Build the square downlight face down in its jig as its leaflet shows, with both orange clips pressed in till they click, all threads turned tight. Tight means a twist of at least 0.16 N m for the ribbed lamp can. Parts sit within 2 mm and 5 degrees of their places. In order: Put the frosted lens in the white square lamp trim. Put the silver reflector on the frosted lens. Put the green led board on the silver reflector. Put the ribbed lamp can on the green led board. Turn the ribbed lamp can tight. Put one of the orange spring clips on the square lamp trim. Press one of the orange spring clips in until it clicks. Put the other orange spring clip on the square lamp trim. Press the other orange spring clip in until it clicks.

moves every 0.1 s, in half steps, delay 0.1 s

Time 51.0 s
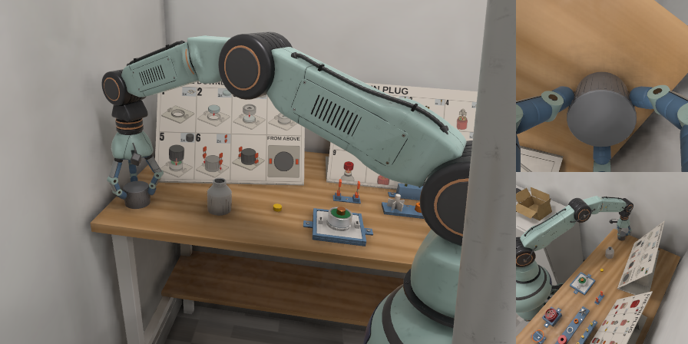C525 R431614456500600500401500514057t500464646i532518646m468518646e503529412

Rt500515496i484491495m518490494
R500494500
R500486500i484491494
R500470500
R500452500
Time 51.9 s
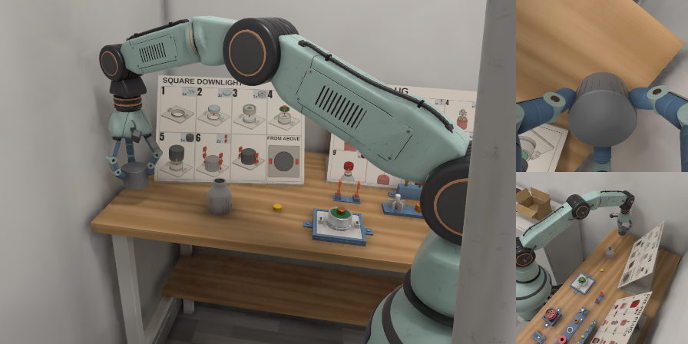C525 R432598456499600500400499507056t500465646i531518646m469518646e505522410

R582448484498468500500
R599474482498468500500
R605492481500468500500
R609498480500468500500
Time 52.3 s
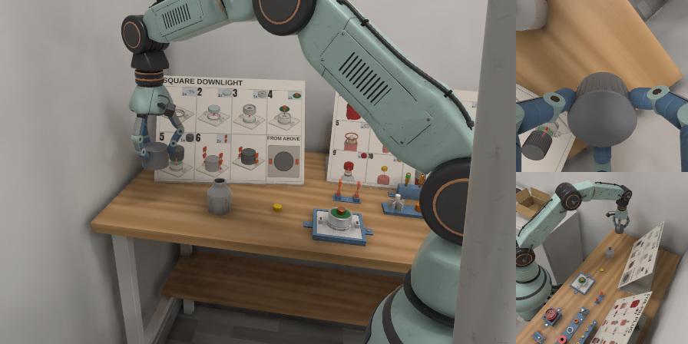C525 R448586454500600500401500483056t500465646i531518646m469518646e517501406

R607500480498470498500
R607500480498470498500
R607500480500468498500
R607500480500468498500
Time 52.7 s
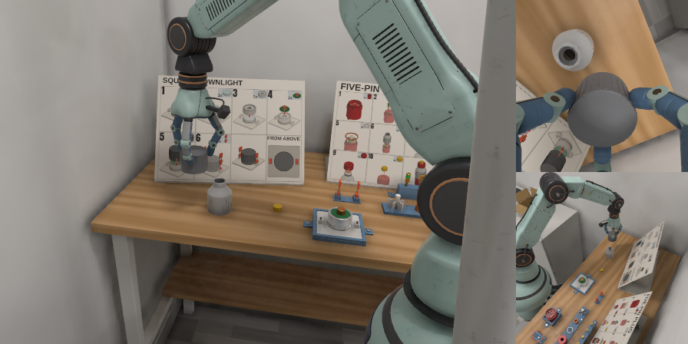C525 R475586449499600500409499458056t500465646i531518646m469518646e536482398

R609500480498468498500
R609500480498468498500
R607498480500470498500
R607498481500470498500
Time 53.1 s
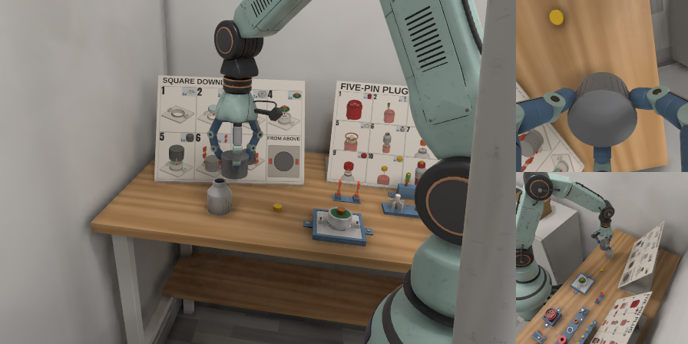C525 R498586445499600500422499437056t500465646i531518646m469518646e549474390

R607500481500468498500
R607500480498468498500i484491495m516489494
R607498480498468498500
R607498481500468498500
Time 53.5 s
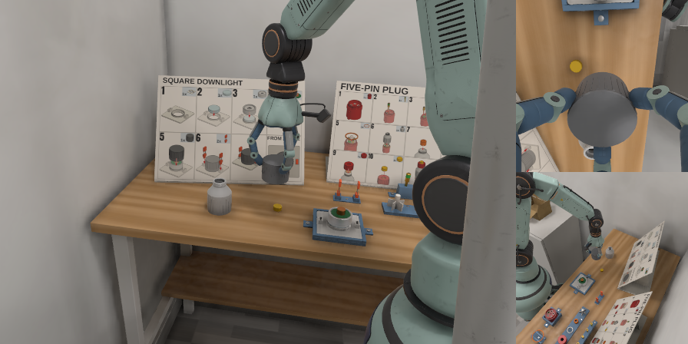C525 R522586441499600500439500421056t500465646i531518646m469518646e559469381

R607502481500468498500
R607506481500468498500
R596518483500472498500
R577534487500478498500
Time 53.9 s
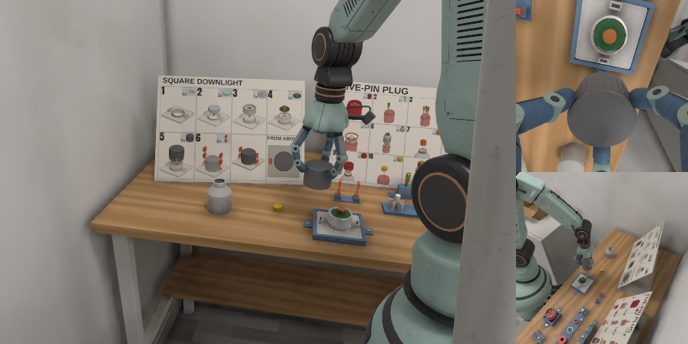C525 R542587437499600500457500410056t500465646i531518646m468518646e564467374

R549546493498486498500
R523548497498492498500
R506540499
R500526500
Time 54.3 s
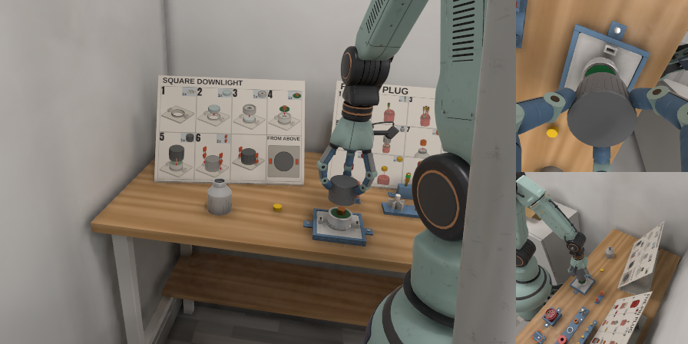C525 R554596435499600500468500405056t500465646i531518646m468518646e563468378

R500512500
hold
hold
R502502502
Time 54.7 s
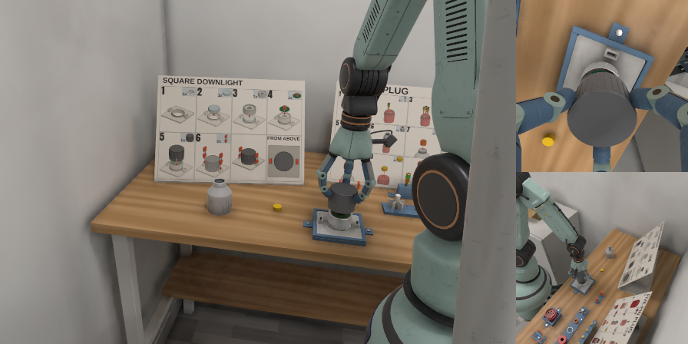C525 R554599435500600500468500405056t500465646i531518646m468518646e562468381

R501506504
R501510504i485490495m517491495
R502512502
R502516500
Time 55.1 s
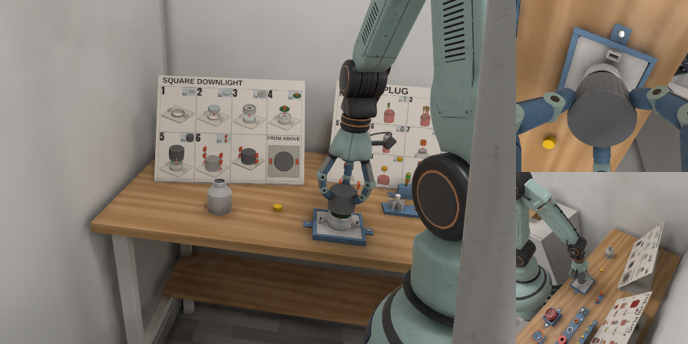C525 R554601436500600500468500405056t500465646i531518646m469518646e561469384

R500518500
R500520500
R500522500
R500522500
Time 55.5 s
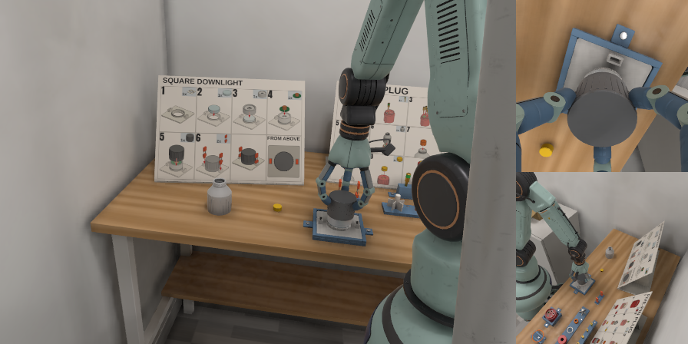C525 R554606436500600500468500405056t500465646i531518646m469518646e560470388

R500520500
R500518500
R500514500
R500512500
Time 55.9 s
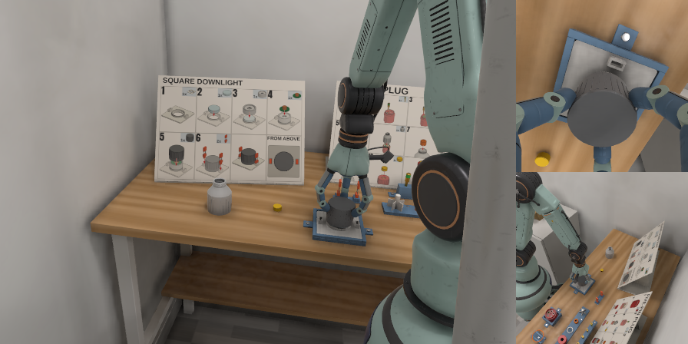C525 R554609436500600500468500405056t500465646i531518646m469518646e559472391

R500508500
R500504500
R500502500m516489494
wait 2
R500502500500526500500
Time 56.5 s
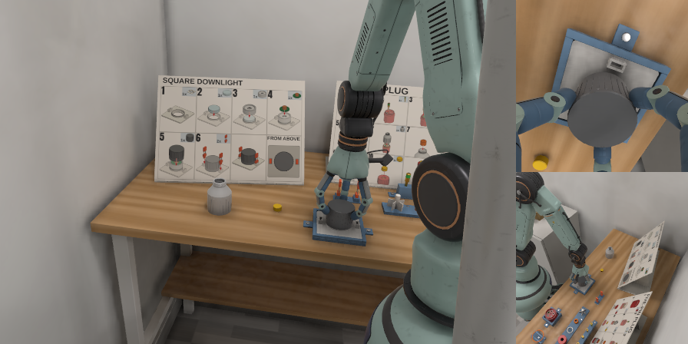C525 R554611436500600500468500405055t500465646i531518646m469519646e559472393

R500502500500554500500
R500502500500578500500i483491495
R500502500500596500500
R500502500500608500500
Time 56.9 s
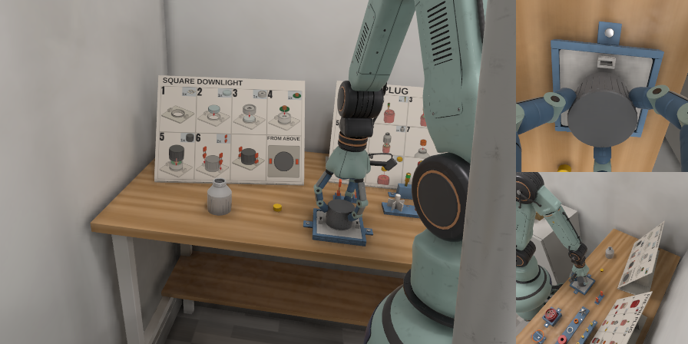C525 R554611436500600500431500428055t500465646i531518646m469518646e559472393

R500502500500608500500
R500502500500608500500
R500502500500608500500
R500502500500610500500
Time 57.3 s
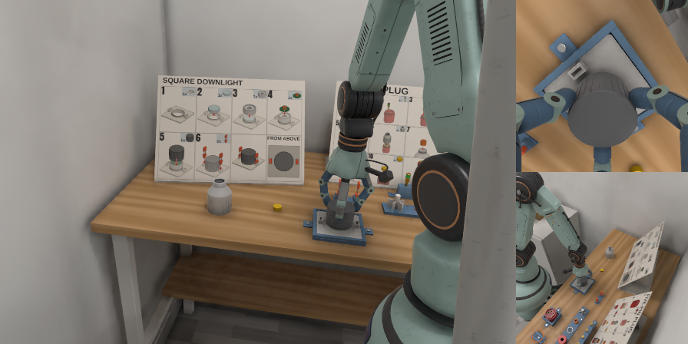C525 R554611436500600500400500499055t500465646i531518646m469518646e559472393

R502502502500608500500
R502502502500608500500
R500502500500608500500
R500502500500608500500
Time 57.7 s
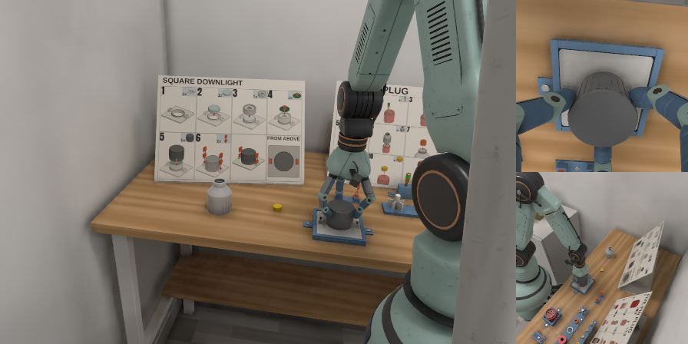C525 R554611436500600500431500572055t500465646i532518646m469519646e559472393

R502502500500606500500
R502502500500610500500
R502502500500608500500
R502502500500608500500
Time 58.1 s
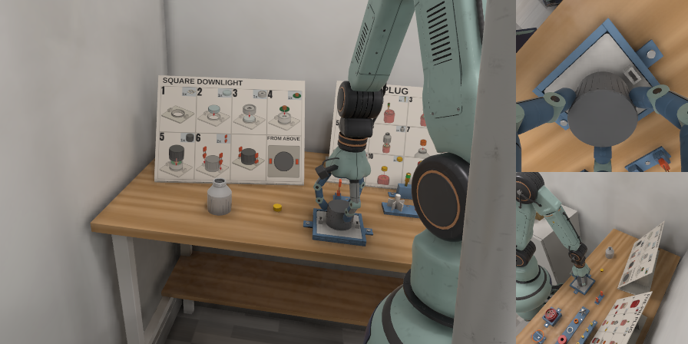C525 R554611436500600500503500600055t500465646i532518646m469519646e559472393

R502502500500610498500i482492494m514489495
R502502500500610498500
R500502500500608500500
R502502500500608500500
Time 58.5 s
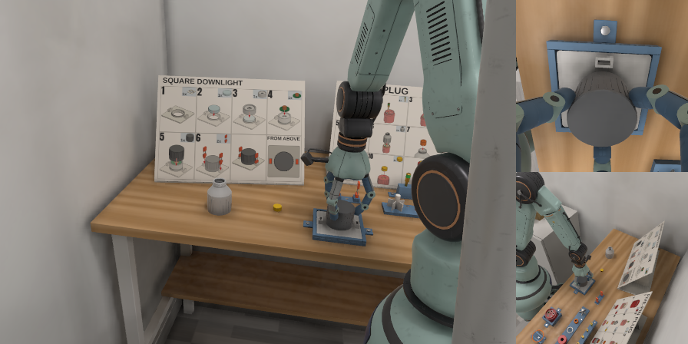C525 R554611436500600500567500575055t500465646i531518646m469518646e559472393

R502502500500608500500
R500502500500610500500
R502502500500610500500
R502502500500608500500i484491495m516490495
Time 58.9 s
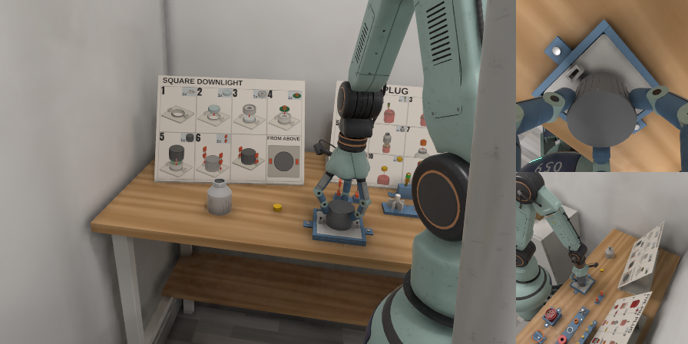C525 R554611436500600500600500494056t500465646i530518646m468518646e559472393

R500502498500606500500
R500502500500588500500
R500502500498566500500
R500502500498538500500
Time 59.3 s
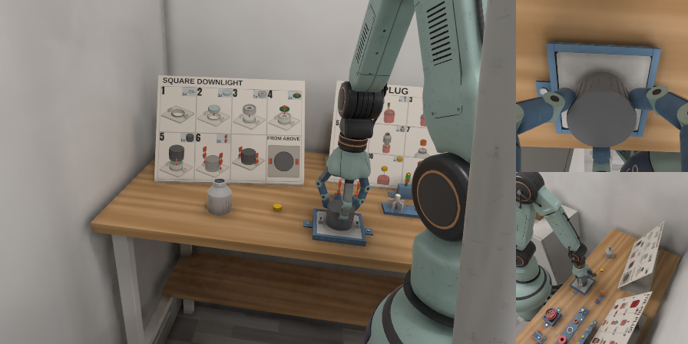C525 R554611436499600500572501431056t500465646i530518646m468518646e559472394

hold
hold
R500500500
hold
hold
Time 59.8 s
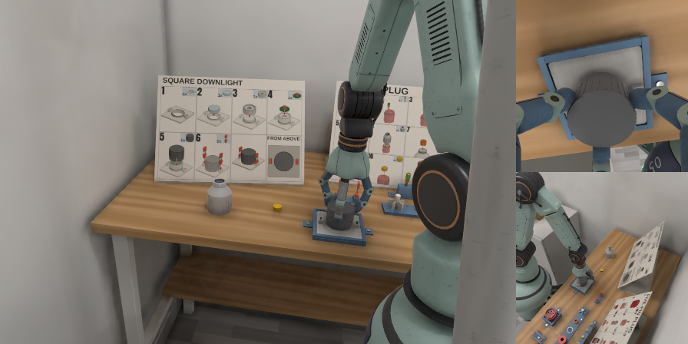C525 R554611436500600500565500424059t500463646i532519646m467519647e559472394

hold
Rt500512497i487492496m514492496
Rt500505499i494497499m506497499
Rt500499500i501500500m499500500
Rt500497500i502501500m498501500
Rt500495500i504502500m496502500
Rt500493500i506503500m495503500
hold
Rt500497500m498502500
R500500500500498500500
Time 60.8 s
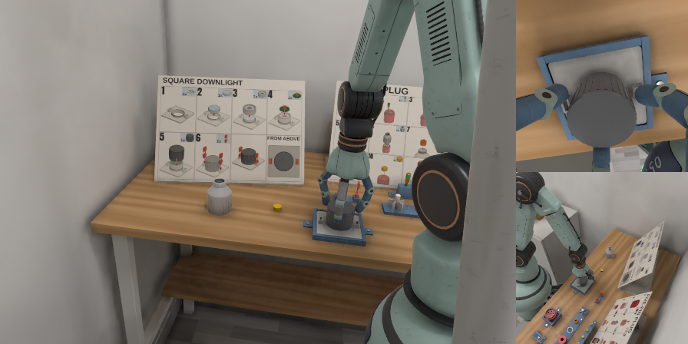C525 R554611436500600500565500424071t500456646i537522646m462521646e559472394

R500500500500480500500
R500502498500456500500
R500502498500428500500
R500500500500406500500
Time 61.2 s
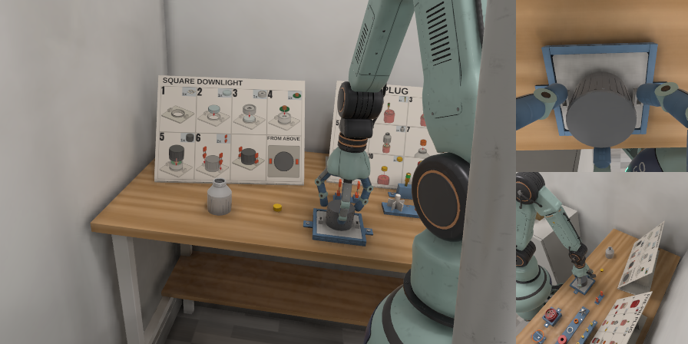C525 R554611436500600500585500447071t500456646i538522646m463522646e559473394

R500500500500396500500
R500500500500392500500
R500500500500394500500
R500500500500394500500
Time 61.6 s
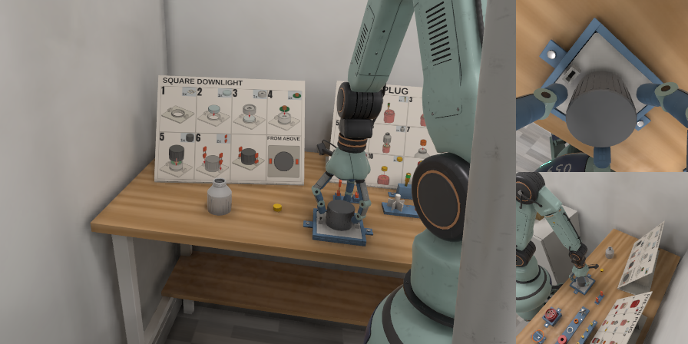C525 R554611436500600500597500523071t500456646i538522646m463522646e559473394

R500500500500392502500
R500500500500392502500
R500500500500394500500
R500500500500392500500
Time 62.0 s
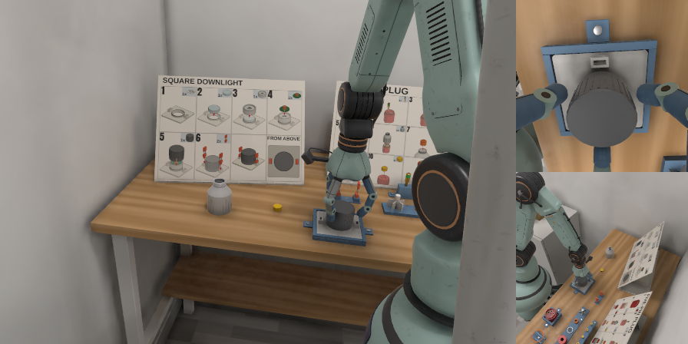C525 R554611436500600500559500581071t500456646i538522646m463522646e559473394

R500500500500392500500
R502500500500394500500
R500500500500392500500
R500500500500392500500
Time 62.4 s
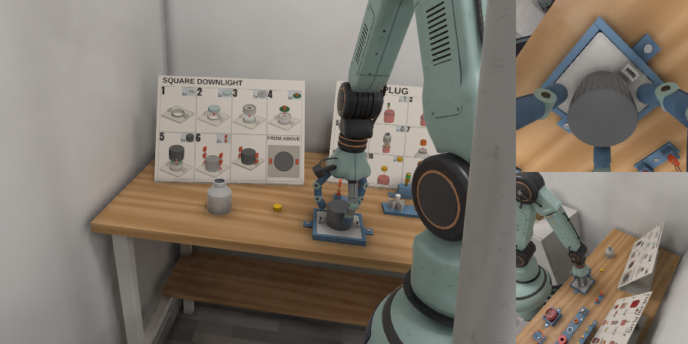C525 R554611436500600500473500596071t500456646i538522646m463522646e559472394

R500500500500394500500
R500500500500396500500
R500500500500392500500
R500500500500392500500
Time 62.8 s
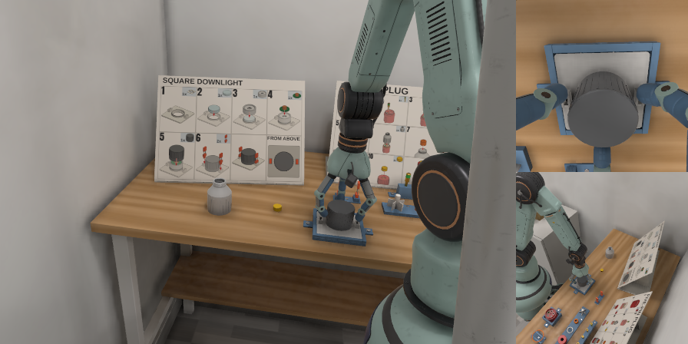C525 R554611436500600500417500556071t500456646i538522646m463522646e559472394

R500500500500396500500
R500500498500392500500
R500500498500392500500
R500500500500392500500
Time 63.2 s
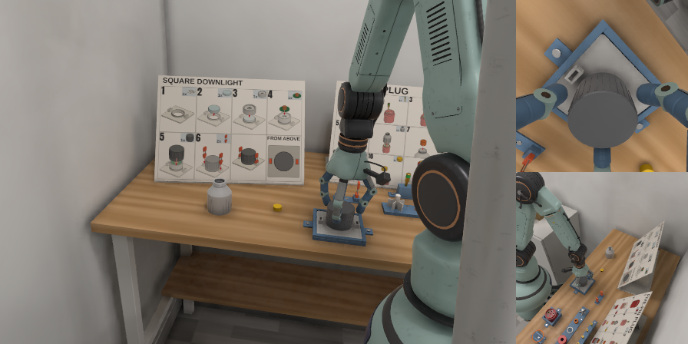C525 R554611435500600500405500470071t500456646i538522646m463522646e559472393

R502500500500392500500
R502500500500396500500
R500500500500410500500
R500500500500430500500
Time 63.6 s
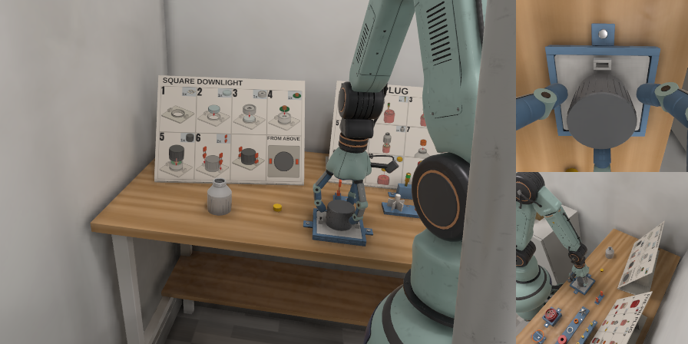C525 R555611436500600500451500413071t500456646i538522646m463522646e559472394

R500500500500458500500
R500500500500484500500
hold
hold
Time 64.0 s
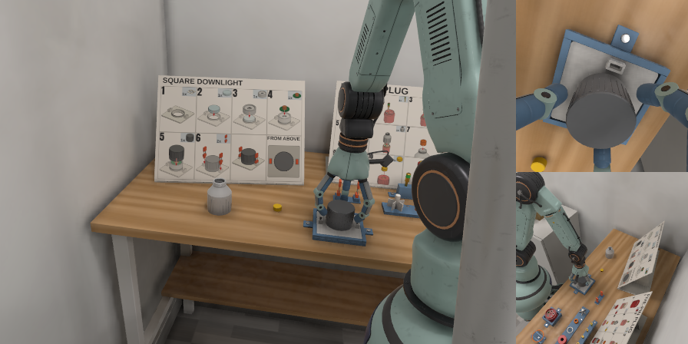C525 R555611436500600500469500405071t500456646i538522646m463522646e559472394

Rt500503500i497498500m503498500
Rt500505500i496498500m504497500
hold
Rt500505500i496498500m504498500
Rt500505500i496498500m504498500
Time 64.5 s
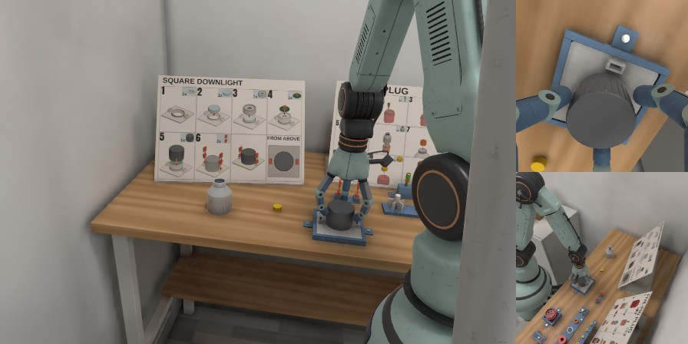C525 R555611436500600500469500405062t500461646i534520646m466520647e559472394

Rt500505500i496498500m500501500
Rt500499500i496498500
Rt500499500i496498500m499500500
Rt500504499m506496499
Rt500511498i490494497m512492497
R500500500500502500500t500515496i485491494m518489494
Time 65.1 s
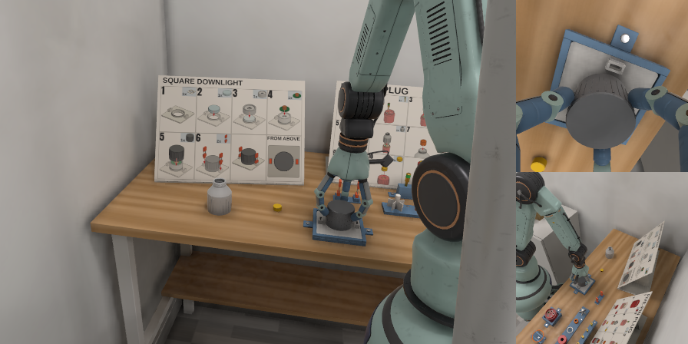C525 R555611436500600500469500405057t500464647i530518646m467519647e559472394

R500502500500520500500t500514496i484490494m518489494
R500502500500544500500
R500500500500572500500
R498500500500594500500
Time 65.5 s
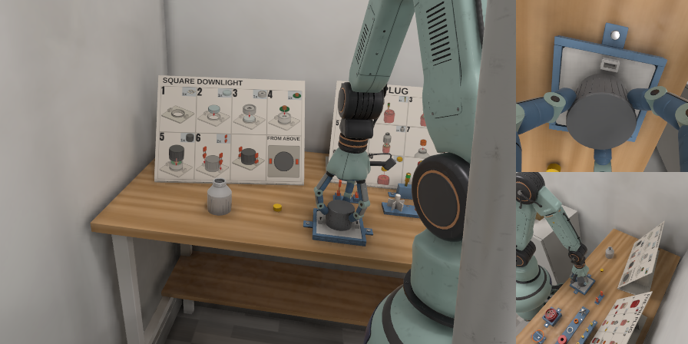C525 R555611435500600500440500420055t500465646i529517646m468520646e559472394

R498502500500604500500
R500502500500608500500
R500500502500608500500
R500500502500608500500
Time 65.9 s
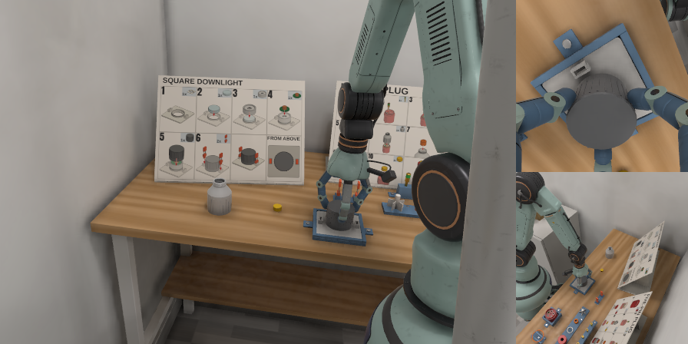C525 R554611435500600500401500486055t500465646i530517646m468520646e559472394

R500502502500608500500
R500502502500606500500i484492495m516488495
R500500502500608500500
R500500502500608500500
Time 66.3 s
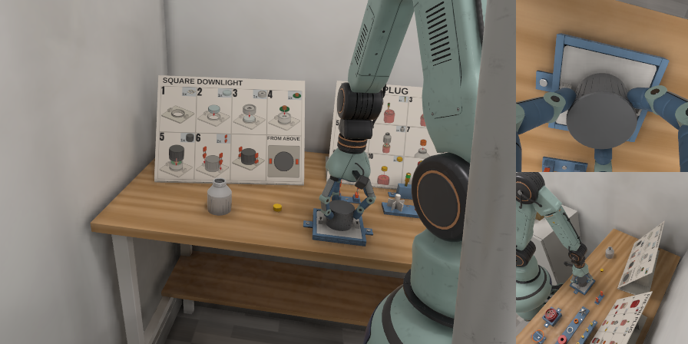C525 R554611435500600500421500561055t500465646i530517646m468520646e559472394

R502502502500608500500i483493494m515488495
R502502502500608500500
R502500502500608500500
R502500502500608500500
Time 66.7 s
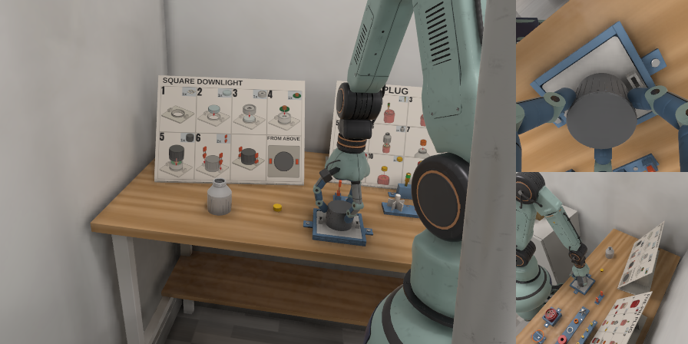C525 R554611436500600500489500599055t500465646i530517646m468519646e559473394

R502500502500608500500
R503500503500608500500
R504500501500608500500
R504502501500606500500
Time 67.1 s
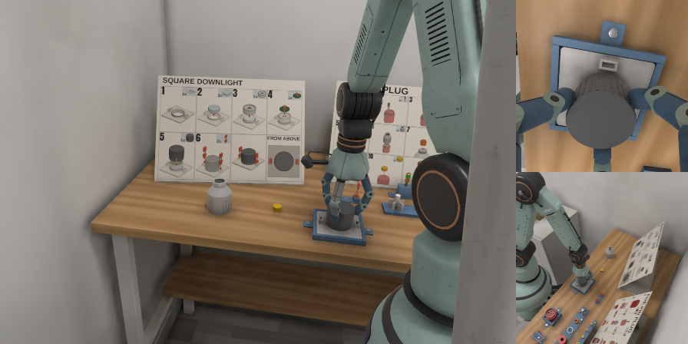C525 R554612436500600500564500576055t500465646i530517646m468519646e559473394

R504502501500608500500
R502500498500608500500
R502500498500608500500
R502500498500608500500
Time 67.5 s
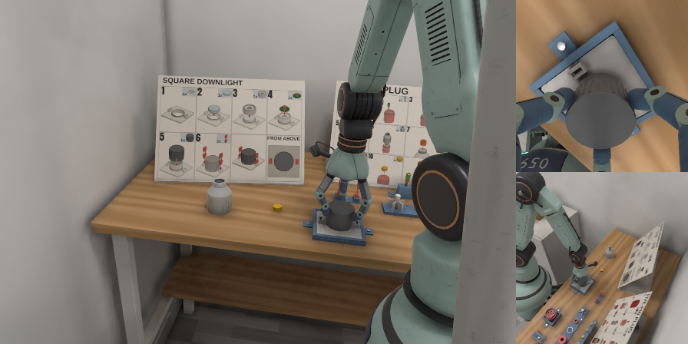C525 R554612436499600500600501506055t500464646i529517646m468519646e559473394

R502500498500606500500
R502500498500606500500
R502500498498594500500
R500500500498572500500
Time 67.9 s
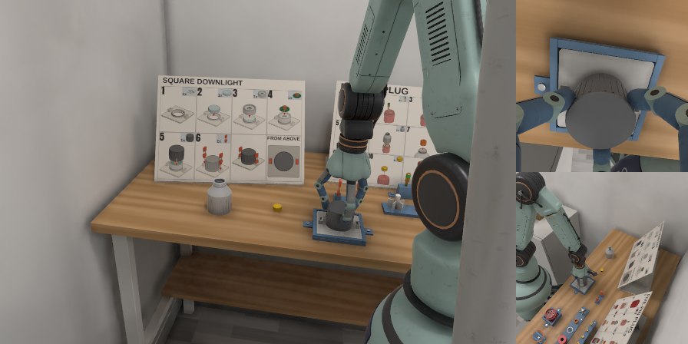C525 R554612436499600500581501442055t500464646i529517646m467519646e559473394

R500500500500540498500
R500500500500516498500
hold
Rt500514496i485493495m517490494
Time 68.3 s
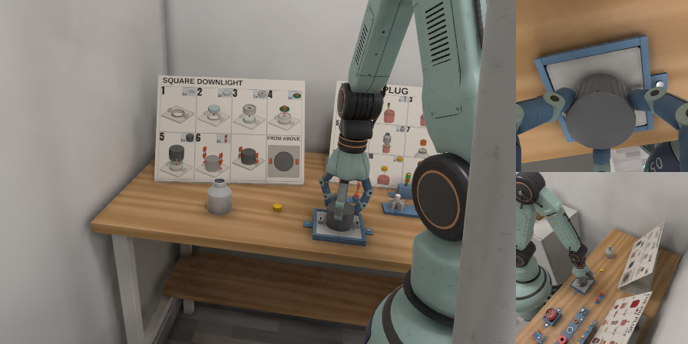C525 R554612436500600500564500423055t500465646i529517646m467519647e559473394

Rt500512496i487494496m515492495
Rt500505499i495497499m506496499
Rt500499500i501500500m499500500
Rt500497500i502501500m498501500
Rt500495500i504502500m496502500
Rt500493500i507504500m495503500
Rm496502500
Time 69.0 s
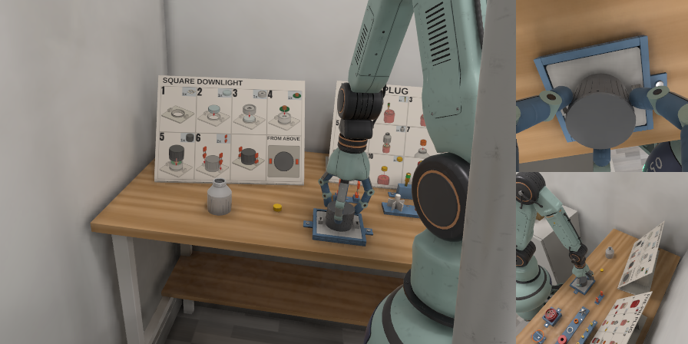C525 R554612436500600500564500423065t500459646i533520646m463521647e559473394

Rt500497500m499501500
R500500500500498500500
R500500500500480500500
R500500500500456500500
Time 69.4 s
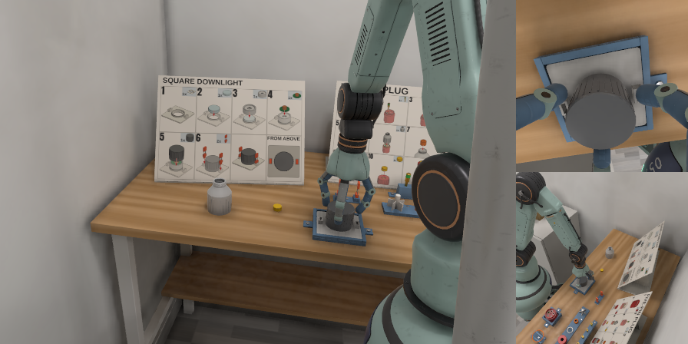C525 R554612436500600500568500427071t500456646i537522646m462522647e559473394

R500500500500428502500
R500500500500406502500
R500500500500394500500
R500500500500392500500
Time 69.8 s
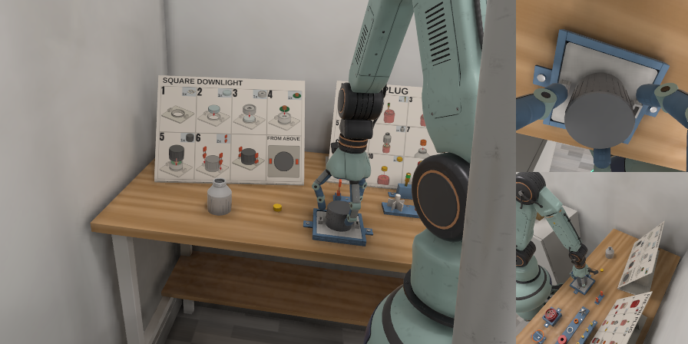C525 R554612436500600500599500483071t500456646i537522646m462522647e559473394

R500500500500394500500
R500500500500392500500
R500500500500392500500
R500500500500390502500
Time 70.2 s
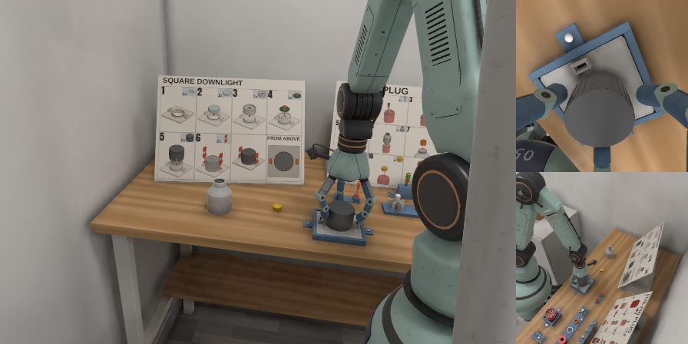C525 R554612436501600500581500559071t500456646i537522646m462522647e559473394

R500500500500392502500
R500500500500394500500
R500500500500392500500
R500500500500390500500
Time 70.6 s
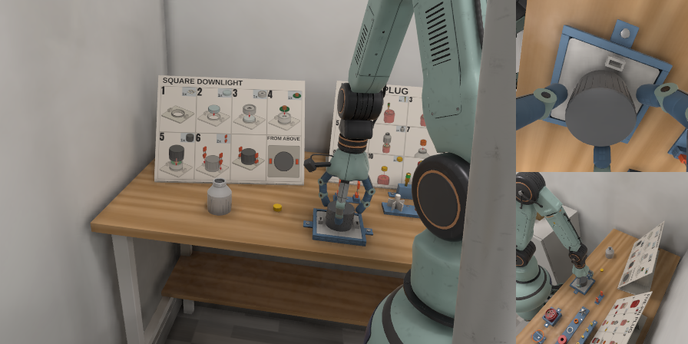C525 R554612436500600500512500599071t500456646i537522646m462522647e559473394

R500500500500394500500
R500500500500394500500
R500500500500392500500
R500500500500392500500
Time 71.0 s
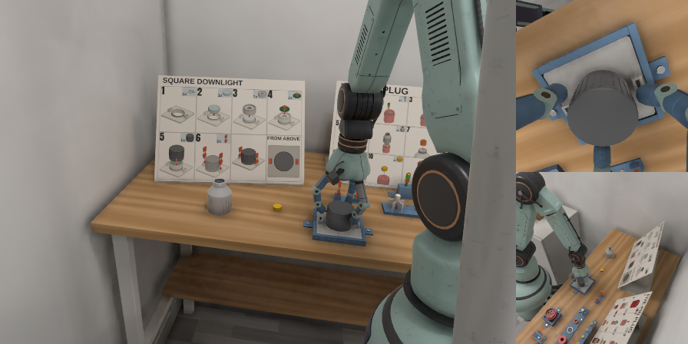C525 R554612436500600500446500584071t500456646i537522646m462522647e559473394

R500500500500392500500
R500500500500392500500
R500500500500390500500
R500500500500394500500
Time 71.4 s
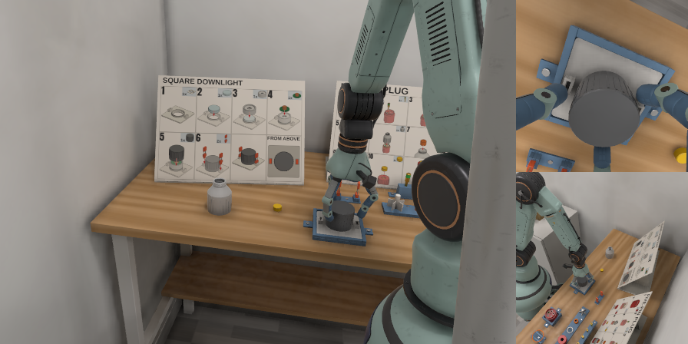C525 R554612436500600500400500509071t500456646i537522646m462522647e559473394

R500500500500392500500
R500500500500392500500
R500500500500394500500
R500500500500394500500
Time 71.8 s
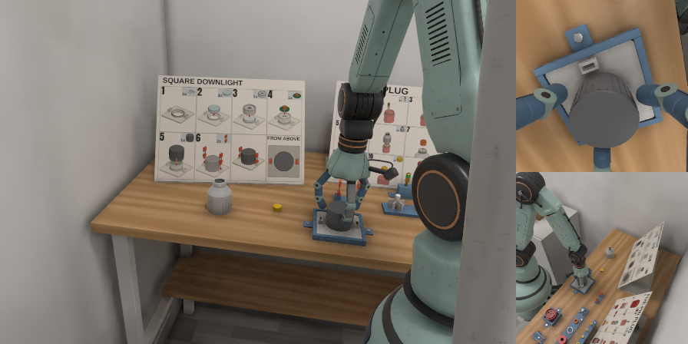C525 R554612436500600500425500434071t500456646i537522646m462522647e559473394

R500500500500408500500
R500500500500428500500
R500500500500460500500
R500500500500486500500
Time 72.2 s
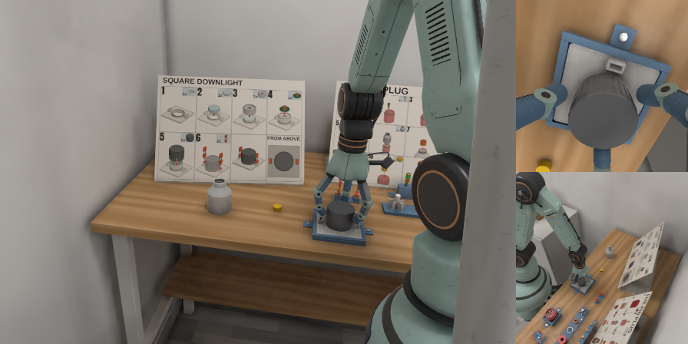C525 R554612436500600500469500405071t500456646i537522646m462522647e559473394

hold
hold
Rt500505500i497497501m504497500
hold
Rt500505500i496497500m504497500
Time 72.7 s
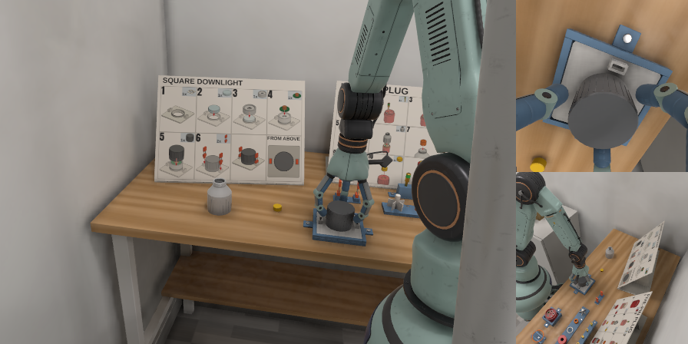C525 R554612436500600500469500405066t500460646i535520647m464520647e559473394

Rt500505500i495498500m505498500
Rt500505500i495498500m505498500
Rt500505500i496498500m501500500
Rt500501500i499499500m501499500
